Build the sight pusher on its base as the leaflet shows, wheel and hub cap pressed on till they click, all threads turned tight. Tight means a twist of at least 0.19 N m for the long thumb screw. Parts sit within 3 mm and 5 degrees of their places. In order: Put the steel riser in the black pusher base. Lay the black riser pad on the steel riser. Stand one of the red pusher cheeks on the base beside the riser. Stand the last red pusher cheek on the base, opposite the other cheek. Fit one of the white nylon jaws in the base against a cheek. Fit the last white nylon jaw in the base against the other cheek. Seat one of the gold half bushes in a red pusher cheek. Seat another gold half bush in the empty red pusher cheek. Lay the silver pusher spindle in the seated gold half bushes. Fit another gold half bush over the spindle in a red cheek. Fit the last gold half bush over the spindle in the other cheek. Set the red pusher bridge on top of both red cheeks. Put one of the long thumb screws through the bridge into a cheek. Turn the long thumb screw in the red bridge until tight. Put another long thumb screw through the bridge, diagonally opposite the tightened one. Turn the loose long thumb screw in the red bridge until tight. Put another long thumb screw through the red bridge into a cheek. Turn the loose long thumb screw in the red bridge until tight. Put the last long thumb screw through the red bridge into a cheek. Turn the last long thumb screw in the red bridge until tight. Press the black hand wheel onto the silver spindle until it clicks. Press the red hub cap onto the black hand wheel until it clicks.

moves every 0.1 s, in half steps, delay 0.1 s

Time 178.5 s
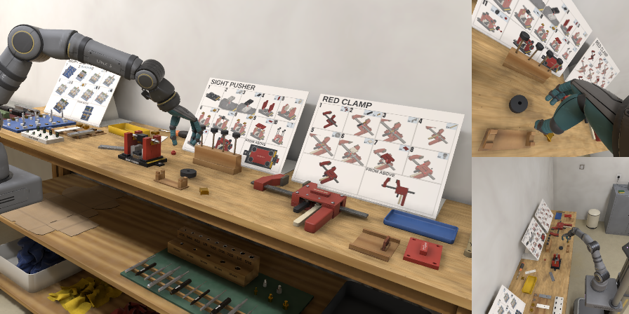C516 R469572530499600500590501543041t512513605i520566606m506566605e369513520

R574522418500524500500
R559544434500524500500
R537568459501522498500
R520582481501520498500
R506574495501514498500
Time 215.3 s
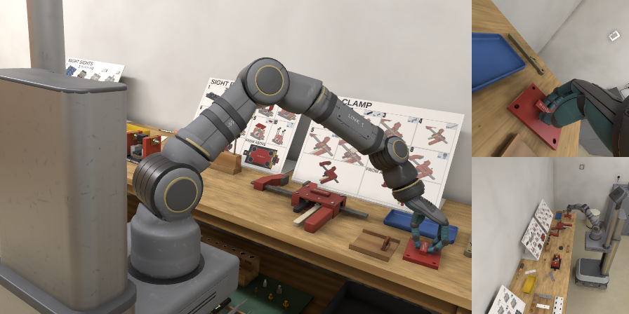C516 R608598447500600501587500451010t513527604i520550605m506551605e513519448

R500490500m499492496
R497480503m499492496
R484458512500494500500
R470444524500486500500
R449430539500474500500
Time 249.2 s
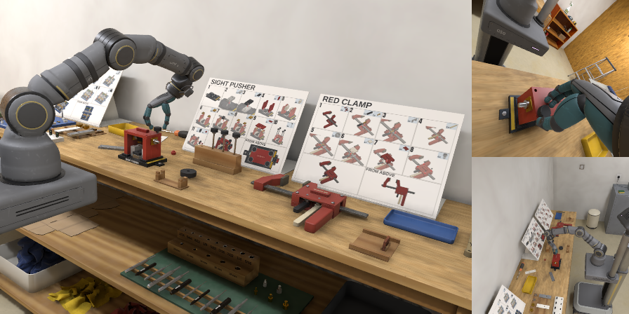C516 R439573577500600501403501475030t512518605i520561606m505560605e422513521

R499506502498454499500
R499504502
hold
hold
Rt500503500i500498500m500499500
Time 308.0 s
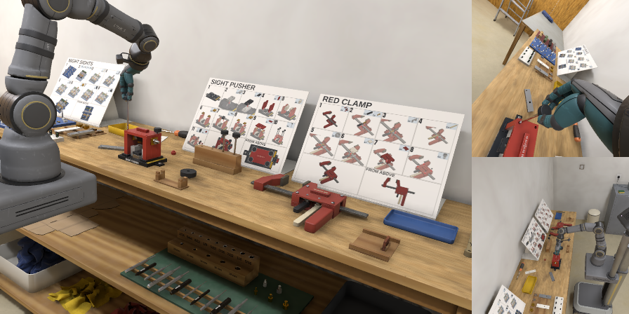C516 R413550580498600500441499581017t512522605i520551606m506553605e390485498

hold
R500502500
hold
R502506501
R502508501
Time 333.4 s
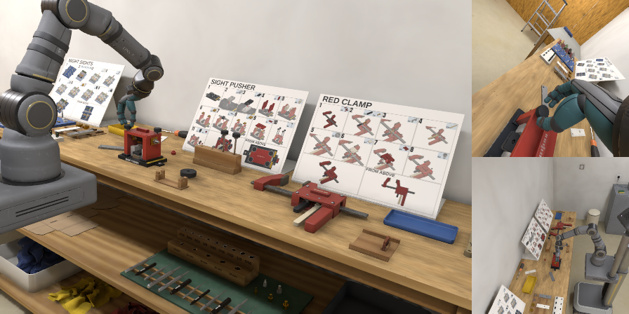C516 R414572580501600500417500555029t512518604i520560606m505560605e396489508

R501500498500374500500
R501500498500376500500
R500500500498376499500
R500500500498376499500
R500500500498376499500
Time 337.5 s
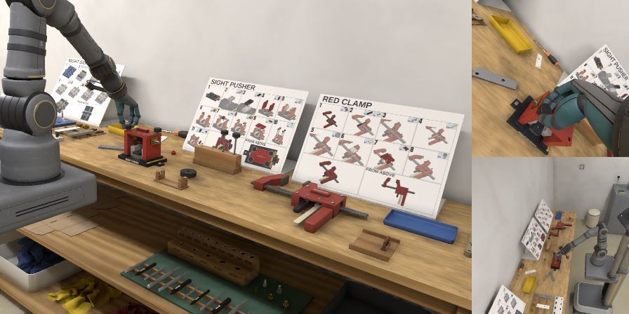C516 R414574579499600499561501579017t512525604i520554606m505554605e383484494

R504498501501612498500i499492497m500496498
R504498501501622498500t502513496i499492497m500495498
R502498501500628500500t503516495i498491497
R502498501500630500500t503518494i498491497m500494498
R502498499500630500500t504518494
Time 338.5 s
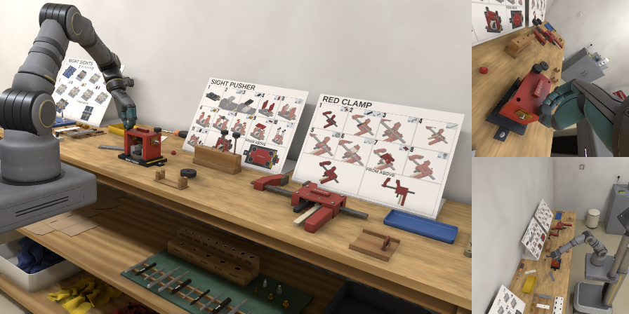C516 R414574579500600500551500414017t512524604i520553605m505554605e388500529

R502498499499568502500
hold
hold
Rt503512497i499493498m500496499
hold
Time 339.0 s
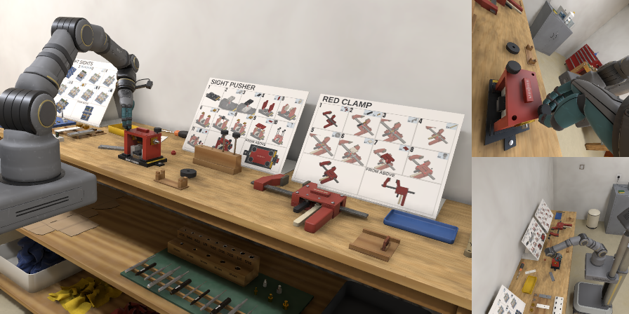C516 R414574580500600500514500401017t512524604i520553605m505554605e390504533

hold
hold
R504496499
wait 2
R504492499500498500500t503510497i498494498m500496498
R504488499500488500500t501504499i499498499m500499499
R504488499502450501500t500499500i500501500m500501500
R502490499502408501500t500499500m500501500
R501496498500378500500t500498500i501502500m500501500
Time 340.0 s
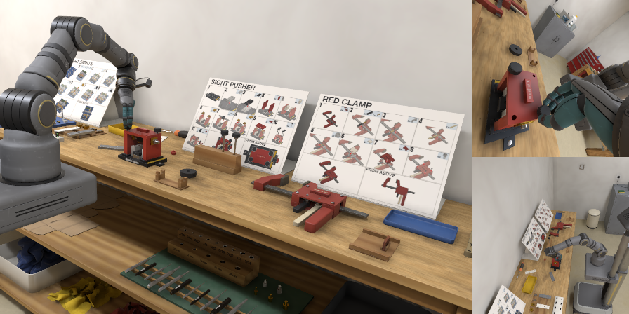C516 R414573580500600500523500403018t512523604i520554605m505555605e389503531

R499498498500368500500t500497500i500503500m500503500
R501498498500366500500t500495500i500506500m500505500
R500498500500366500500t500497500
R500498500501366498500
R500500500501366498500
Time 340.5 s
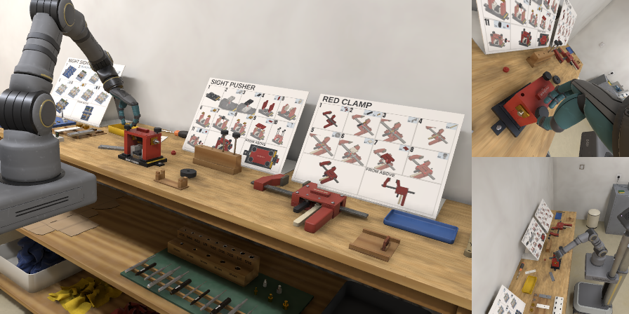C516 R414572580499600499597501475028t512519604i520560605m505560605e383489512

R501500498500366500500t501500500
R501500498499370502500
R502498499502390501500
R502498499502412501500
R502500499501428502500
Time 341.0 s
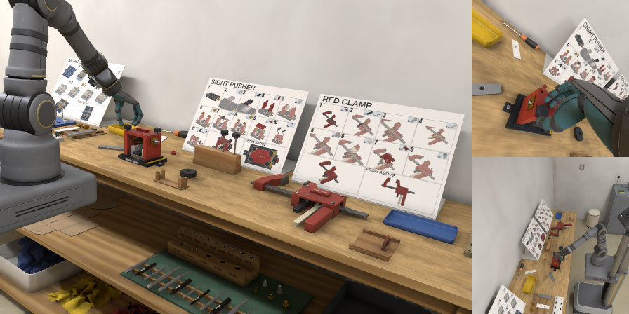C516 R414572579500600499576500565029t513519604i520560605m505560605e382484495

R502500501499432502500
R504498501500438500500
R504498501500444500500
R504500499500448500500
R502500501500446500500
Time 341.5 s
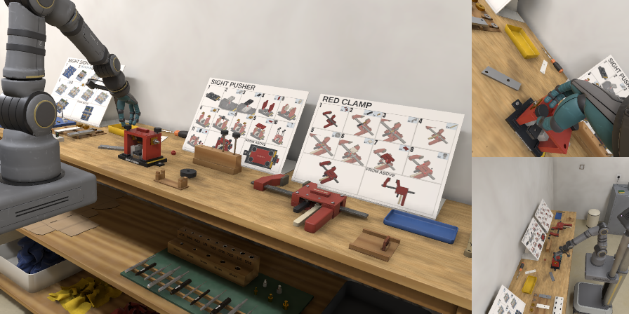C516 R414572579500600499540501592029t513519604i520560605m505560605e383483492

R502498501502442501500
R499498502502428501500
R499498502502410501500
R501498502502392501500
R501498502502378501500
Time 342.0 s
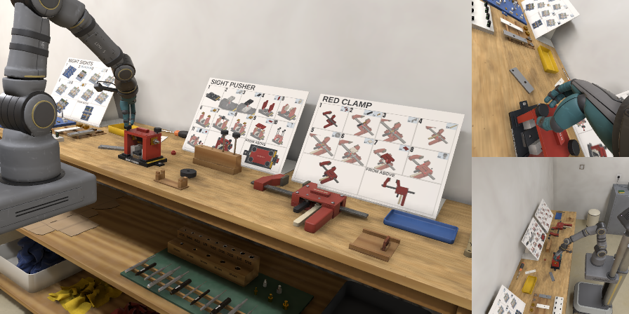C516 R414572579501600499492501600029t513519604i520560605m505560605e386484496

R502500501500370500500
R502502501500366500500
R502502499498366501500
R502502499498366501500
R501500498498366499500
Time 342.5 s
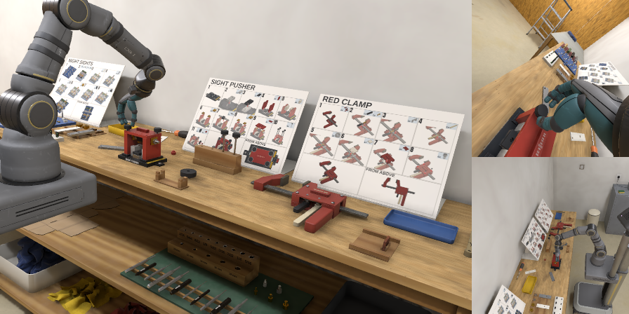C516 R414572580501600501408500540029t513519604i520560605m505560605e399494516

R501500498500366500500
R501500498500366500500
R502500501498366499500
R502504501498384499500
R501510502498412499500
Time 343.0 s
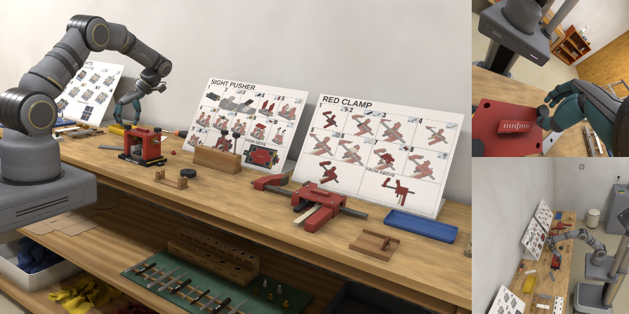C516 R414572579500600501419500441029t513519604i520560605m505560605e403505529

R500512500500448500500
R500508500501474498500
hold
hold
hold
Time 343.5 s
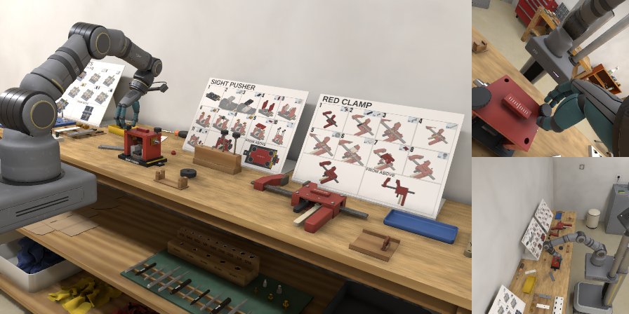C516 R414574580500600501442500419029t513519604i520560605m505560605e402507532

hold
hold
R500500500
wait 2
Rt500504500i500495500m500495500
R501498498500502500500
Rt500504500i500495500m501495500
Rt500503500i500495500m501495500
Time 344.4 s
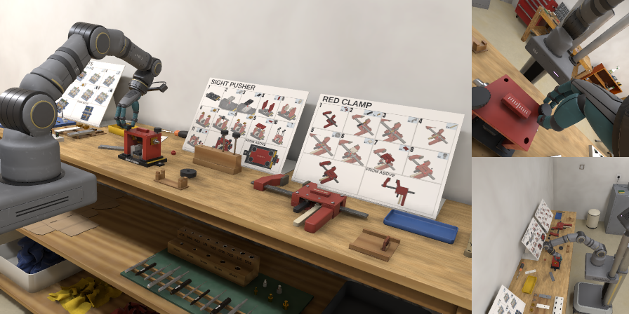C516 R414574580500600501441500419022t513522604i520556605m505557605e401507532

R502500501500504500500t500503500i500495500m500500499
R502500501500514500500t500501500i499498500m500498499
R502500501500550500500t501509498i499496499m499495498e505490491
R502500499500590500500t501514496i498492497m499491497
R502500501500618500500t502517494i498491496m499490496
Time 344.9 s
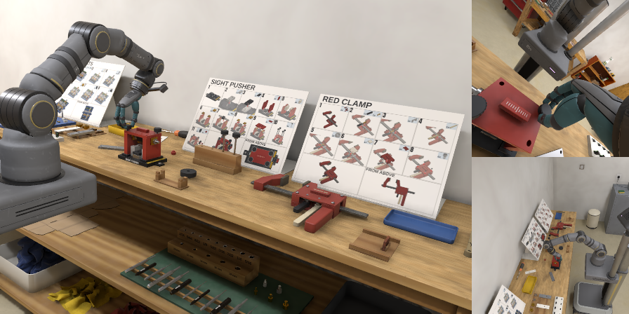C516 R414574580501600500422501437017t513524604i520554606m505555605e402505530

R502500501501628502500
R502498501501628502500t501517495i499490497m500490497
R502498501502630501500
R501498502500628500500
R501498502500628500500
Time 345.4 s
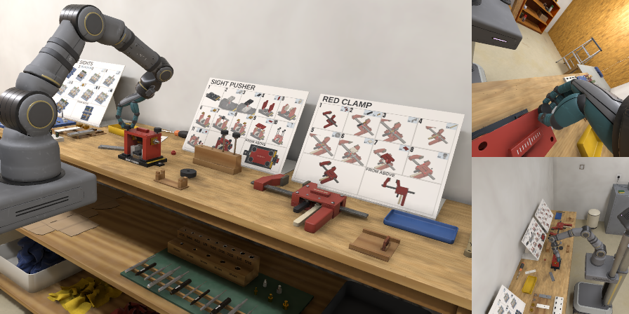C516 R414574579501600500402501521016t514525604i521554605m505554605e402496519

R502498501500628500500
R502498501500628500500
R502498501500628500500
R502498501500624500500
R504498501500604500500
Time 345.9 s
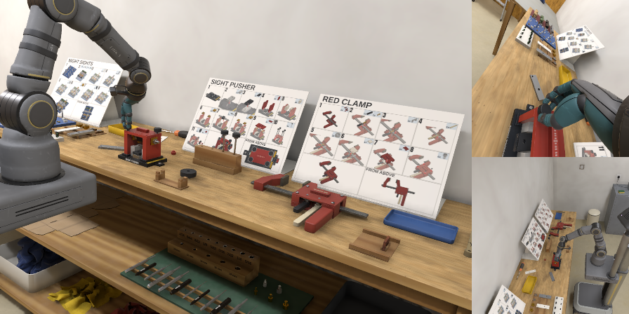C516 R414574579500600499464501593016t513524604i521553605m505553605e391486503

R504500501501580498500
R504500501501562498500
R504500501501556498500t500513496i498494498m500495498
R504500501502554501500
R504498501502552501500t500514495i498493498m500494497
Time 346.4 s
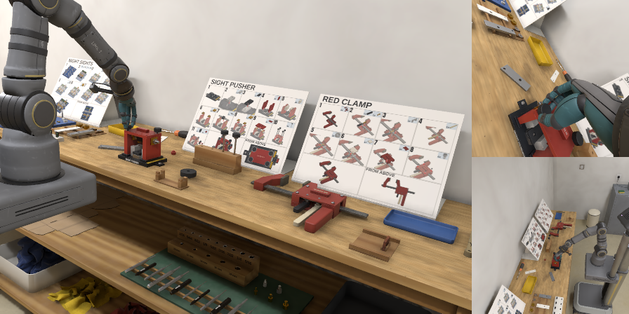C516 R414574579501600499521501598017t513524604i521553605m505553605e384483495

R504498501501550502500t500513496
R504498501500548500500
R504498501500548500500t501513496i498494498m500494498
R504500501500552500500
R504500501500574500500
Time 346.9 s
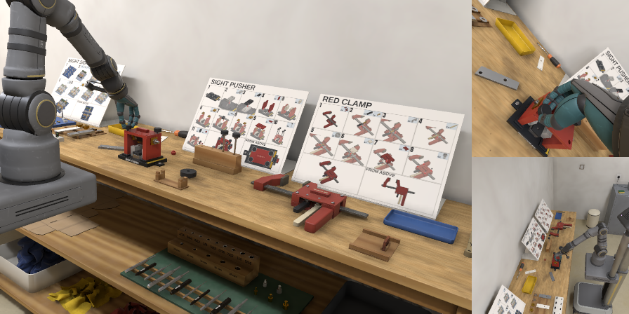C516 R414574579500600499556501583017t512524604i520553605m505554605e383483494

R504498501500600500500
R504498501501620498500
R504498501501628498500t501515496i499493498
R504498499501630498500t502517494i499492497m500493497
R504498499500630500500t502519494i499491498m500492497e491538593
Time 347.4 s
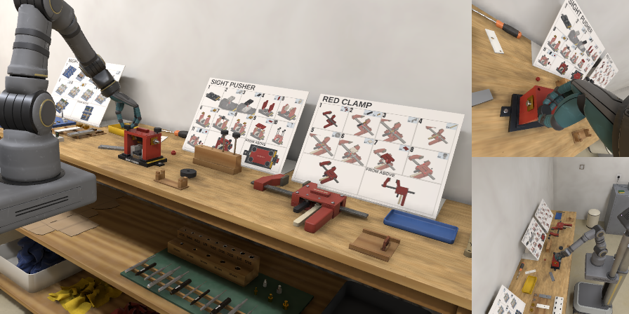C516 R414574580500600499598500518017t512523604i520553605m505553605e382485504

R504498499500628500500
R502498499500628500500
R502498499500630500500t503520493
R502500499500630500500
R502500501501630502500
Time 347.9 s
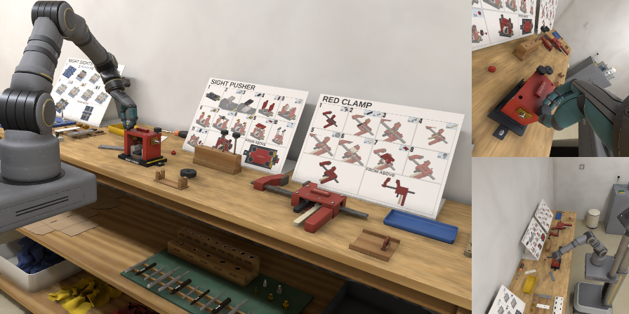C516 R414574580500600500569500427016t511524604i520552606m505553606e382495524

R502498501501624502500
R502498501501590502500
hold
Rt504518494i498491496m500491496
Rt504513496i498493497m500493497
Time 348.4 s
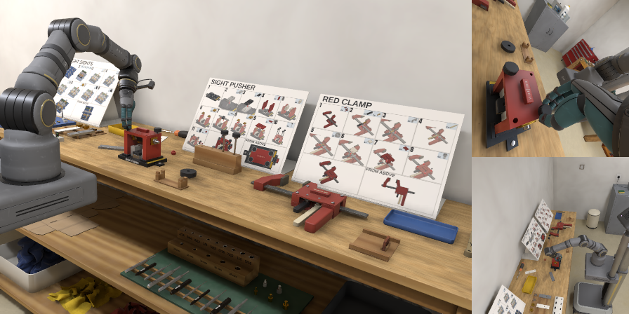C516 R414574580500600500507500400016t511525604i521553606m505554606e387505534

Rt503512496
Rt502510497i499495498m500495498
R502494499t501504499i500498499m500498499
R502490499500492500500t499500500i501500500m500501500
R502488499500458500500t500499500i500501500
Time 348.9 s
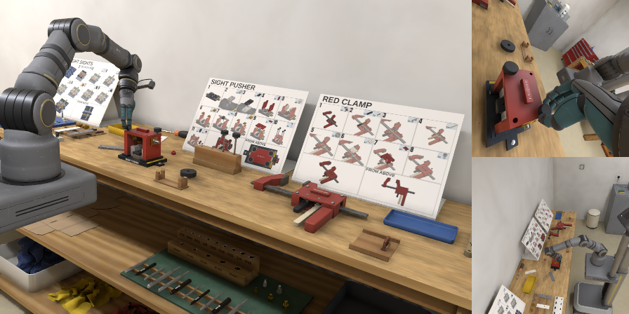C516 R414574580500600500507500400018t512524604i521554605m505555606e387505534

R502492501500418500500t500498500i500501500m500501500
R500498500500388500500t500498500i500502500m500502500
R500500500500378500500t500495500i500506500m500505500
R501498498500376500500t500496500
R501498498500374500500i499503500m500502499
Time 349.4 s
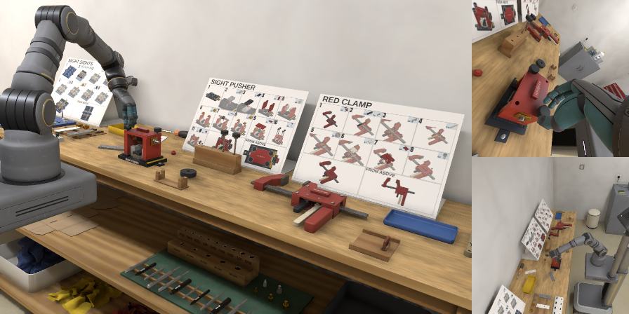C516 R414573580499600500575500434028t512519604i521559605m505560606e382495524

R501498498500374500500i499501500
R500500500500376500500t501500500
R500498500500378500500
R502500499500378500500
R501498498502376501500
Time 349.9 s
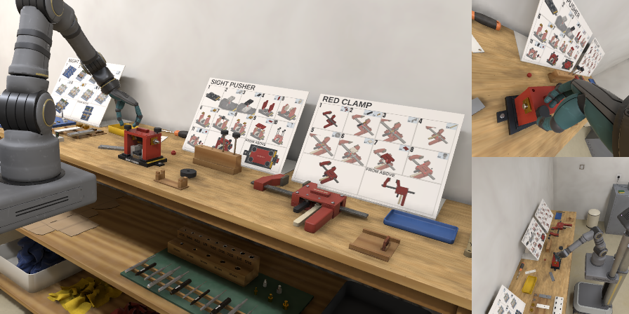C516 R414573580500600499599500514029t513519604i520560605m505560605e381487508

R501500498502378501500
R501498498502398501500
R504498501502424501500
R504498501501444502500
R504500501499450502500
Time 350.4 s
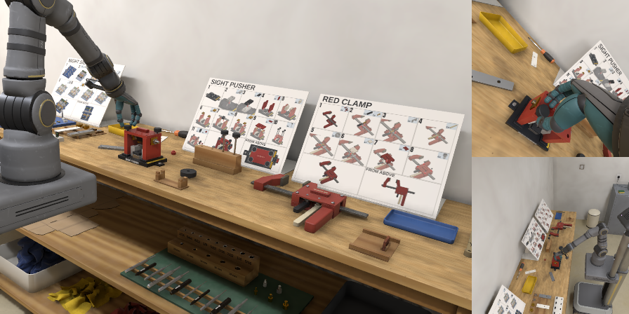C516 R414573579500600499556500583029t513519604i520560605m505560605e383483493

R504500501500450500500
R504500501500450500500
R504498501500448500500
R502498501500448500500
R502498501502448501500
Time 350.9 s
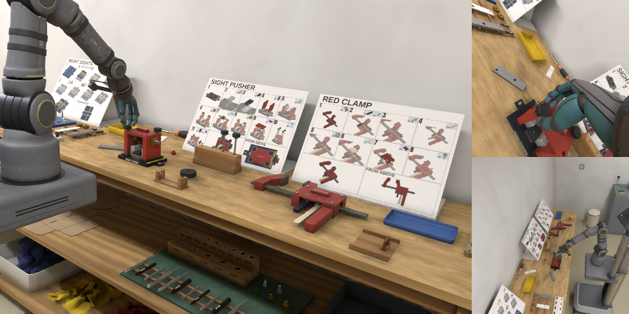C516 R414573579500600499525501597029t513519604i520560605m505560605e384483493

R500500500502442501500
R499500502500420500500
R499498502500396500500
R501498502500382500500
R502500501502382501500
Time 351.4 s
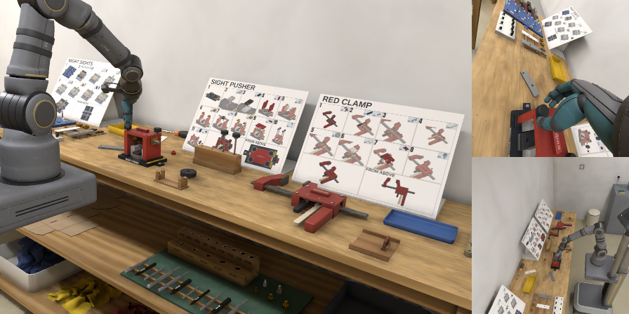C516 R414573580501600499467501594029t513519604i520560605m505560605e387485499

R502506499501404502500
R502510499499434502500
R502508499499466502500
R501504498500486500500
hold
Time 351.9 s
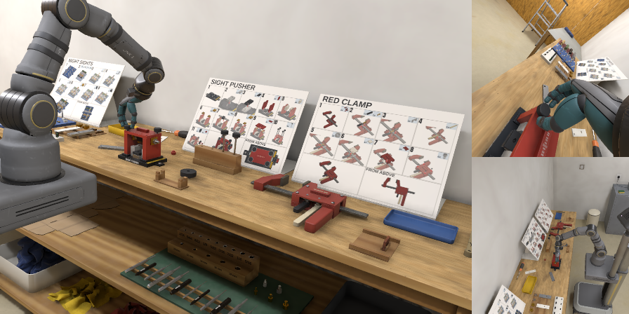C516 R414574580500600500421500561029t513519604i520560605m505560605e395490511

hold
hold
Rt500502500i500497500m500497500
Rt500504500i500495500m500496500
R502498501500502500500m500496500
Rt500504500i500495500m500496500
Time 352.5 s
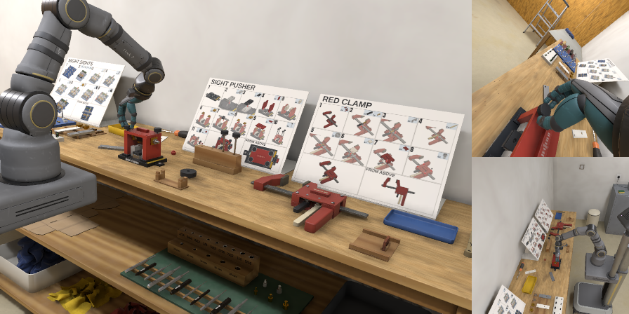C516 R414574579500600500421500561023t513521604i520557605m505557605e395490511

R502500501500506500500i500499500m500496500
R500500500500514500500t500499500m500496500
R500500500500548500500t500499500i500499500m501500500
R500500500500586500500t500507499i499495499m500498499
R502498499500614500500t501514497i499493498m500496498
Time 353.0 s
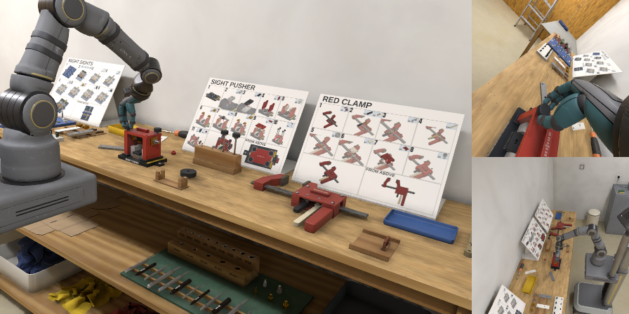C516 R414574580500600500433500574021t513521604i520555606m505554605e394489510

R501498498500620500500t502516496i499492498m500494498
R501498498500602500500t503516495i499491497m500493497
R500498500500580500500t504517494i499490497
R500498500500564500500m499493497
R500498500500560500500
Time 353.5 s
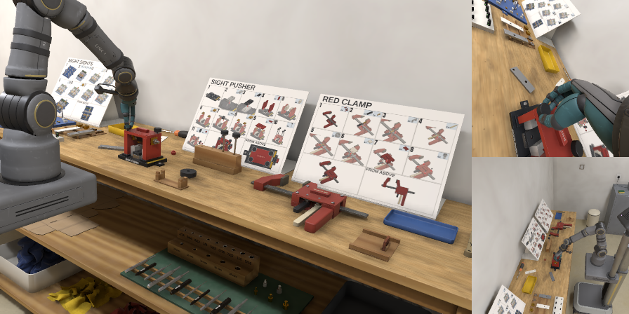C516 R414574579500600499504501600016t511524604i521554605m505553605e385484497

R500498500500556500500t504516495
R499498502500552500500
R499498502500548500500
R499498502501548498500
R501498502501548498500
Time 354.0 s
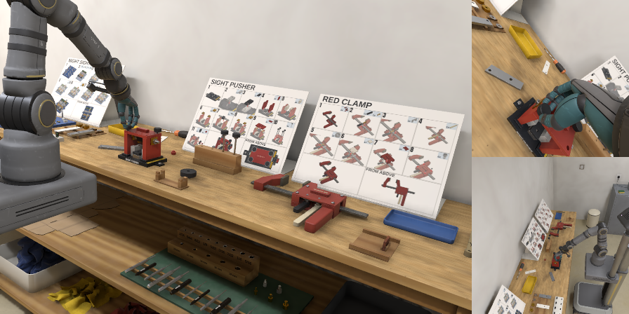C516 R414574579499600499544501590016t511525604i521554605m505553605e383483494

R501498502499560498500
R501498502498580499500
R501498502501602498500
R501498502501616498500
R503498503501622498500
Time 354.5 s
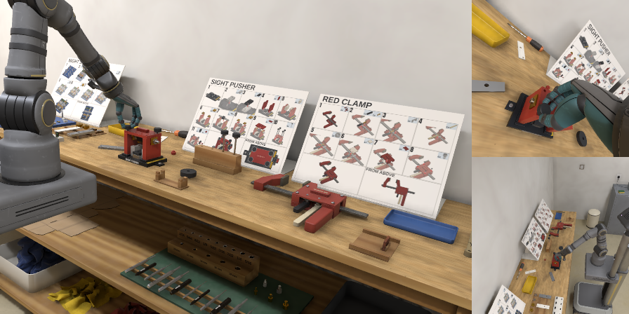C516 R414574579499600499586501552016t511525604i521554605m505553604e382484498

R503498505499624498500t505517495i497490497
R503498503499624498500
R503498503498624499500
R503498503500626500500
R503498503498626499500
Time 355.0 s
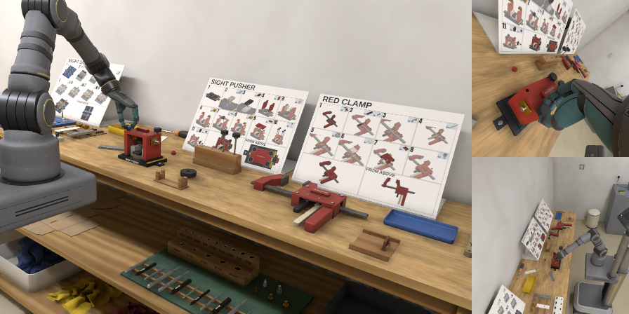C516 R414574579499600500592501461016t511524604i519554605m504552604e380490516

R503498503498626499500
R504498501498624499500
R504498501500608500500
R504498501500570500500
hold
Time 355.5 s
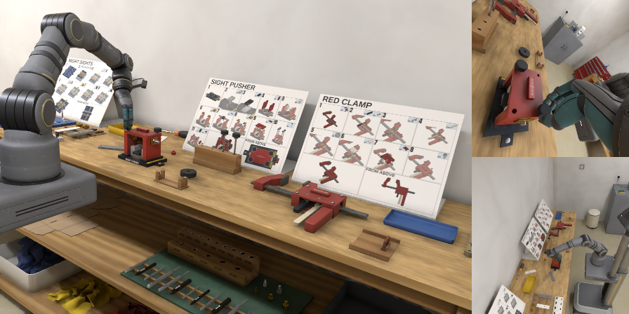C516 R414574580500600500521500402016t512525604i519554606m504553605e385503533

hold
hold
R504492501500498500500t504510497i499493498m500496498
R504488501500488500500t501502500i500499500m500499500
R506488500500450500500t500499500i500501500m500501500
R504490499500408500500t500498500i500501500m500501500
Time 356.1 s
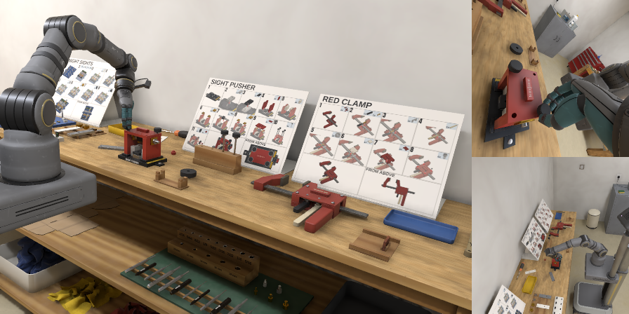C516 R414574580500600500520500402018t512524604i520555606m504554605e385504533

R504494499500378500500t500498500i500502500m500501500
R500498500498368499500t500497500i500503500m500502500
R502498501498366499500t500496500i500504500m500505500
R501498498498366499500m501504500
R501498498500368500500t501498500m501503500
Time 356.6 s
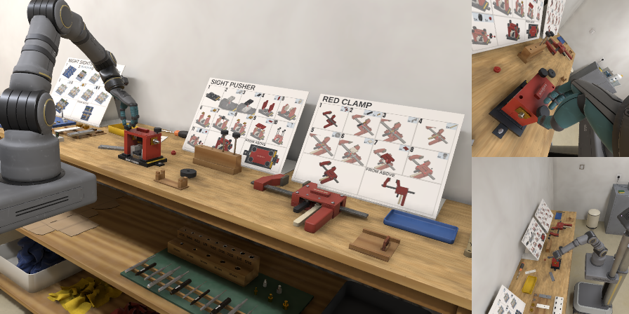C516 R414573580499600500586500450024t512521604i520558606m504557605e380493520

R501500498500368500500
R502500499502368501500
R500500500502372501500
R502498499502392501500
R502498499500414500500
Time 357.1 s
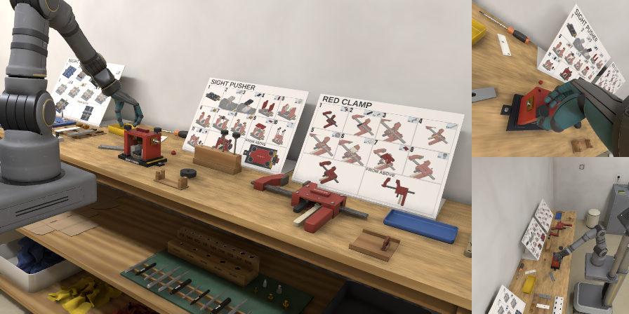C516 R414573580500600499588501548028t512519604i520560606m505560605e382484499

R502498501500432500500
R502498501499438502500
R502500501501442502500
R506498500502446501500
R504500501501448498500
